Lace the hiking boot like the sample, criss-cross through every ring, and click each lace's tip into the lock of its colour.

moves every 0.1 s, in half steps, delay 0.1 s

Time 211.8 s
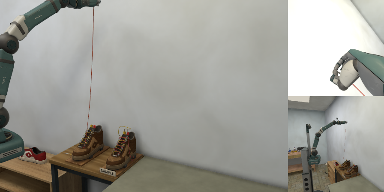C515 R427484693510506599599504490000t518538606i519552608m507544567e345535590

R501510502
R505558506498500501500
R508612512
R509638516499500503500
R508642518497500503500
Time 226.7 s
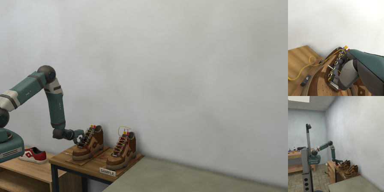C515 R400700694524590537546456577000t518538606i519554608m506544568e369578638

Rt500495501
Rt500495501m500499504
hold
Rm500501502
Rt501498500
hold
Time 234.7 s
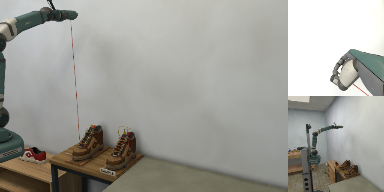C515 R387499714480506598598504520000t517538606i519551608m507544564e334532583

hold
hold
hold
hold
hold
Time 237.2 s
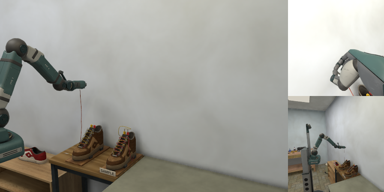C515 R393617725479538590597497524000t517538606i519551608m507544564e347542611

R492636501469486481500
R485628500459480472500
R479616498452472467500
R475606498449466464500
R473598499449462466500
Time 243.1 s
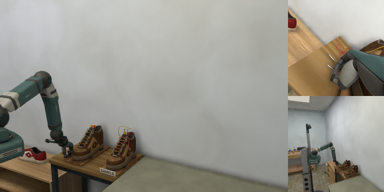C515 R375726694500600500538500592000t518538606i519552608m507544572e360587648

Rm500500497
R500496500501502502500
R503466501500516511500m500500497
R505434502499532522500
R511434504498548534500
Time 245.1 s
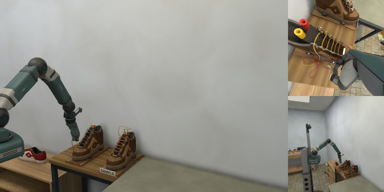C515 R384694701471577556544563436000t518539606i520552608m507545565e359568637

R528494485482580508500
R535502480481578506500
R541508475482574504500
R546510475483564501500
R539518489489540500500
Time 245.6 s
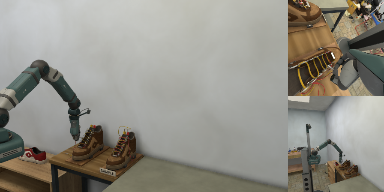C515 R394693696506585552484552416000t518539606i520552608m507545565e362571638

R527522506496516500500
R512516508
hold
hold
hold
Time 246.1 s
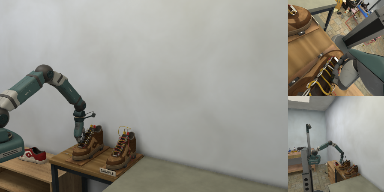C515 R400697696514588545468547418000t518539606i520552608m507545565e366577640

hold
hold
hold
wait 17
R508500499500502500500
R515500495
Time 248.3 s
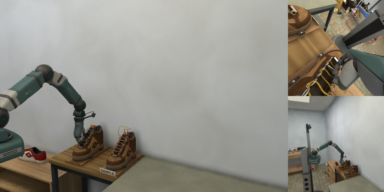C515 R400697695514588545469548418000t518539606i520552608m507545565e366577639

R517502494500504500500
R517504494
R518504496502504499500
R516504497
R510502498500502500500
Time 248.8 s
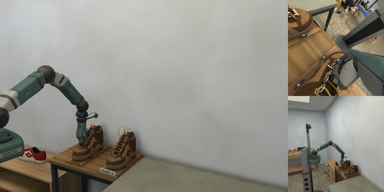C515 R405697694516588545466548419000t518539606i520552608m507545565e369578639

hold
hold
hold
Rt500503499
Rt500504499
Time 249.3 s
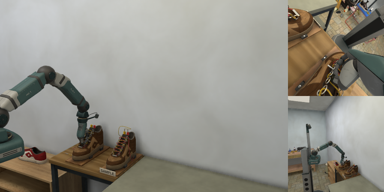C515 R406698694516588545465548419000t518539606i520552608m507545565e369579639

Rt500504498
Rt500503499i500497498m500500501
hold
Rm500499502
Rt501502499m500500502
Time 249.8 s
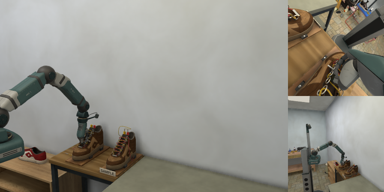C515 R406698694516588545465548419000t517539606i519552608m507545565e369579639

Rt500500499i500501499
Rt500496500i499506499m499501504
Rt500495500i499508500m499501504
Ri499507500m499501504
Rm500500502
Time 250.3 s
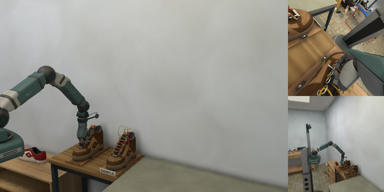C515 R406698694516588545466548419001t517535606i518558608m506545570e369579639

Rm500500502
hold
Rm500499501
Rm500499501
hold
R498496501m500499501
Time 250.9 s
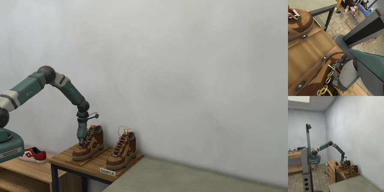C515 R406698694516588545466548419004t517534606i518561608m506544573e369579639

hold
hold
R500500500
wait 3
R499486494
R501474487498502501500
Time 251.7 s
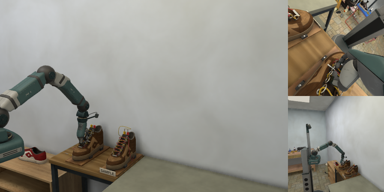C515 R406697694516588545466548419004t517534606i518561608m506543574e369579639

R514478483492504506500
R530490484486506508500
R531508495488506508500
R521520504494504505500
R508526507
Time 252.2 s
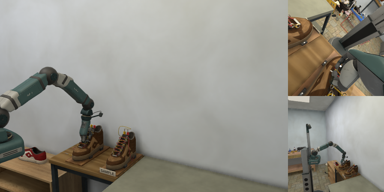C515 R411695691513592537460540417004t517534606i518561608m506543574e372580638

R502524510500500500500
R501514506
hold
R500500500m500500501
hold
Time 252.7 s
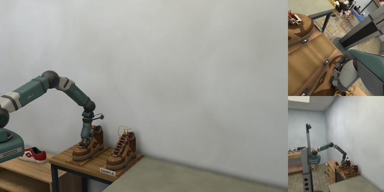C515 R412699692513592537460539417004t517534606i518561608m506543574e373586639

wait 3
Rt500504500i500495500
hold
Rt500504500
Ri501495500
Ri501495500
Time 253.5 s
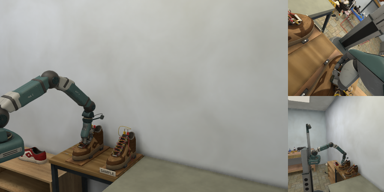C515 R412699692513592537460539417000t518537606i518557608m506543574e373586639

Rt500501500i501495500
Rt500499499i500498499
Rt500503498i500496498m500500498
Rt501504498m500500497
Ri501496498
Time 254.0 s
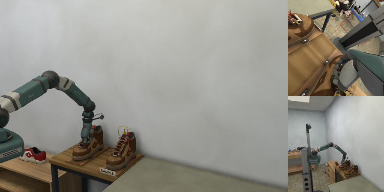C515 R412699692513592537460539417000t517537606i519553608m506543574e373586639

Rm500500497
Rm500500497
Rm500500497
R509498496500502500500m500500497
R523496487500504500500
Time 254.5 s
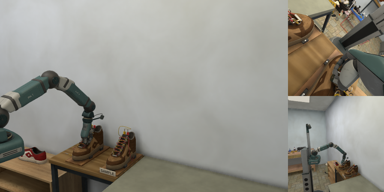C515 R412699692513592537460539417000t518538606i519552608m506543569e373586640

R536484482505502498500m500500497
R540464477515496493500
R536440477527482486500
R527416481538468476500m500501499
R519402485542458468500
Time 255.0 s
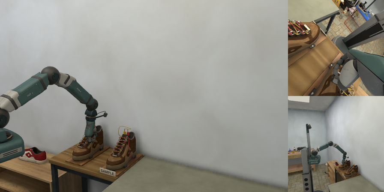C515 R420691688516587547465550420000t518538606i519552608m506543565e375576633

R516400486540456462500
R517402488536458458500
R520400491531460453500
R519394494528460450500
R515386495524462445500
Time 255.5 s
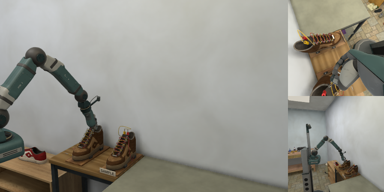C515 R425663686517558580518578440000t518538606i519552608m506544565e365551614

R512380501521466444500
R506372508519470445500
R504366514517474446500
R503364516516476447500
R500364515515478445500
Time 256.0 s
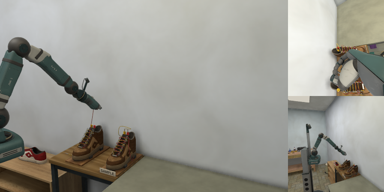C515 R428629688512533594570563468000t518538606i519552608m506544565e352539598

R501364517514482443500
R500364515512484444500
R500364515510488449500
R499364513510492458500
R500362509509496472500
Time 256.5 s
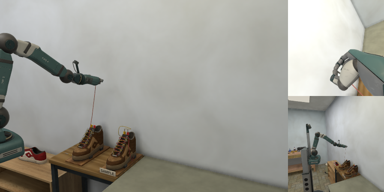C515 R428592691509518598597522487000t518538606i519552608m506544565e343534588

R500362504508498483500
R499362503507500490500
R498362501505500496500
R500362500505500496500
R500360500506500495500
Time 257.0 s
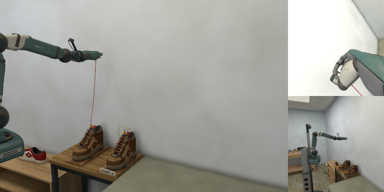C515 R428554693509510599599507490000t518538606i519552608m506544565e335532580

R500362500506500495500
R500374500
R502394499504500498500
R502414499
R502428499
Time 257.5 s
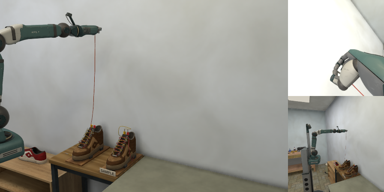C515 R427519693510506599599504490000t518538606i519552608m506544565e335532579

R500448500
hold
R500494500
hold
hold
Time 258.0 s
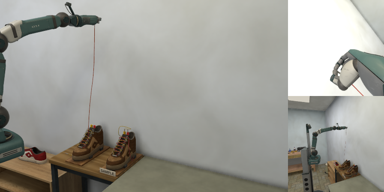C515 R427508693510505599599504490000t518538606i519552608m506544565e336532581

hold
hold
hold
hold
R506560508498500501500
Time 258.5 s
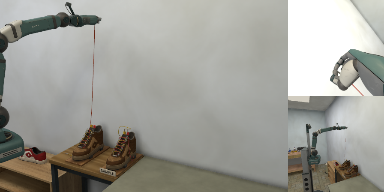C515 R427508693510505599599504490000t518538606i519552608m506544565e336532581

R510620517496500502500
R512646521497498503500
R512646521
R511644519496498502500
R511644519495498502500
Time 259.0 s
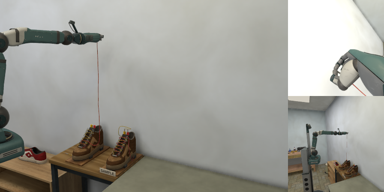C515 R430536697509507599599506491000t518538606i519552608m506544565e337532582

R509644516492498501500
R508644512488498499500
R504642505483498497500
R504640500479498496500
R504642498479498496500
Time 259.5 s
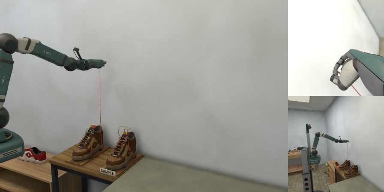C515 R432575700508516598600504492000t518538606i519552608m506544565e344535590

R502642499478496495500
R502642499476496495500
R504640498476496495500
R504642498478496495500
R504642498476494495500
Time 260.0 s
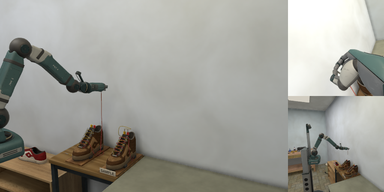C515 R432614700506536593600498494000t518538606i519552608m506544565e356541603

R500638496465490491500
R497632493455484487500
R492622488446478483500
R489612485441472481500
R489604485439466481500
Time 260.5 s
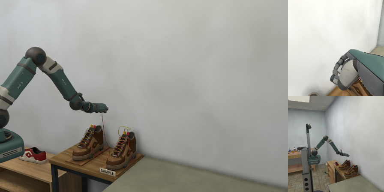C515 R432652698501566575599488509000t518538606i519552608m506544565e368553615

R489602485438462484500
R489604485441458485500
R486606480445456485500
R482606469453460488500
R476602456464468492500
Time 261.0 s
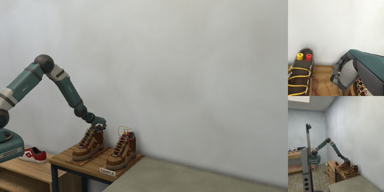C515 R428682692496596528586489550000t518538606i519552608m506544565e374563623

R472594442475478494500
R468588433484486494500
R466584430489490496500
R467582432490494498500
R472580438492494497500
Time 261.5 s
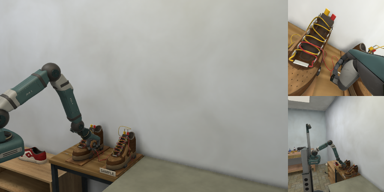C515 R421708676498600505574497568000t518538606i519552608m506544565e380574627

R476574447492494497500
R486556469
R495538489
R501520497
hold
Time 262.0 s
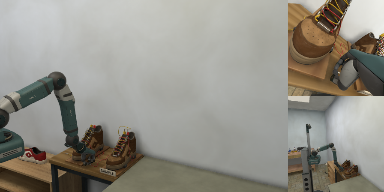C515 R415725665500600500571500570000t518538606i519552608m506544565e386586630

hold
hold
Rt500503499
Rt500501500i500499500
Rt500499500i500501500
Rt500496500i500503500
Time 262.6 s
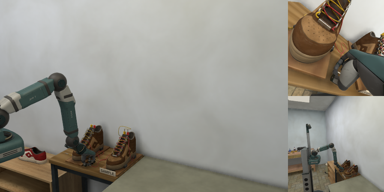C515 R416726664500600500571500570000t518538606i519552608m506544565e386587630

Rt500495500i499505500
Rt500493501i499509499m500499504
Rt500498500i499506500m500500506
Rm500499507
Rm500500505
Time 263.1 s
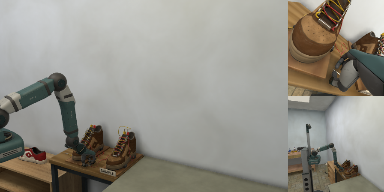C515 R416726664500600500571500570005t518532607i519560608m506544568e386587630

Rm500500504
hold
R505500496500502500500
R510498489
R514498487500504500500
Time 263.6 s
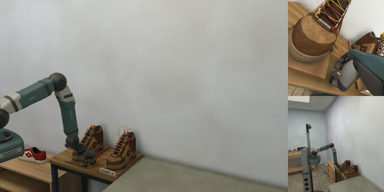C515 R416726664500600500571500570004t518533606i518561608m506544574e386587629

R514500487500504500500
R514502487500504500500
R514502487500504500500
R509502491
hold
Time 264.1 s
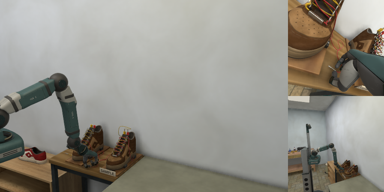C515 R420726661500600500574500567004t518533606i518561608m506544574e388587627

hold
hold
Ri499500500
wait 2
R498500501t500505500i500495500
hold
R499500503i501495500
Ri501495500
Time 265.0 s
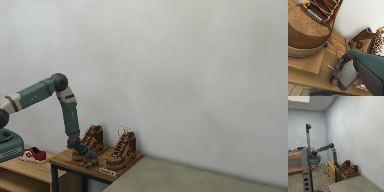C515 R420726660500600500574500567000t518536606i518557608m506544574e389587627

Ri501495500
Rt500501500
Rt500503500
R499502498t500500499i500499499
Rt500502498i500497498m500500498
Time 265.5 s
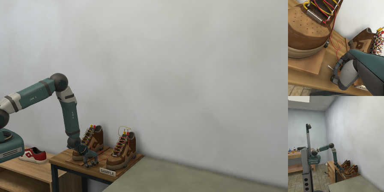C515 R420726661500600500574500567000t518538607i519552608m506544574e388587627

Rt501503498i501495498m500500497
Rm500500497
Rm500500497
Rm500500497
Rt500504498m500500497
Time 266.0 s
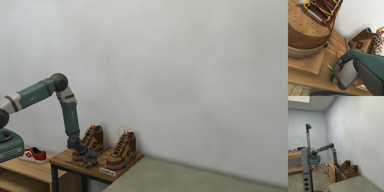C515 R420726661500600500574500567000t518538606i520551608m506544571e388587627

Rm500500497
hold
Rm500500497
hold
hold
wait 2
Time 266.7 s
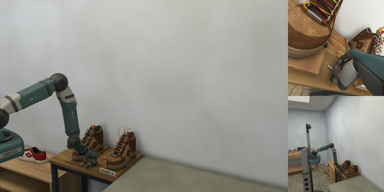C515 R420726661500600500574500567000t518538606i520551608m507544565e388587627

hold
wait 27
R499466503501500497500
R500430509505498496500
R503414531510494489500
R506412557516490482500
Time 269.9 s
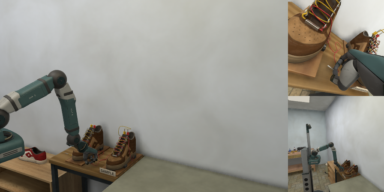C515 R420719662502600502574498568000t518538606i520551608m507544565e386581626

R509414573521490478500
R507416578522488477500
R502418578524488476500
R492426576525488478500
R467454563522486481500
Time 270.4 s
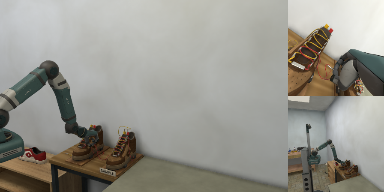C515 R422695680520596521564471571000t518538606i520551608m507544565e377570626

R443486548519484483500
R435504540515484489500
R443512539510486493500
R468516532
R489520525502496499500
